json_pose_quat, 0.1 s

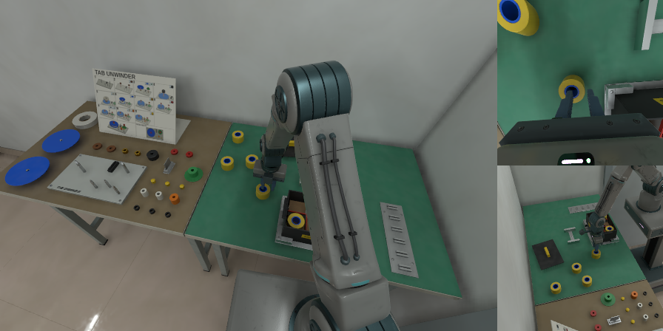R 504 172 859, 0 0 -100, -6 -100 0, 27. Base. Camera 0 163 1570, 64 11 -76, 17 -99 0
{"arm": {"position": [0.504, 0.172, 0.859], "rotation": [0.002, -1.000, 0.030, 0.000], "gripper": 0.027}, "base": [0.000, 0.000, 0.000]}

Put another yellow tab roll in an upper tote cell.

{"arm": {"position": [0.504, 0.171, 0.850], "rotation": [0.004, -1.000, 0.031, 0.000]}}
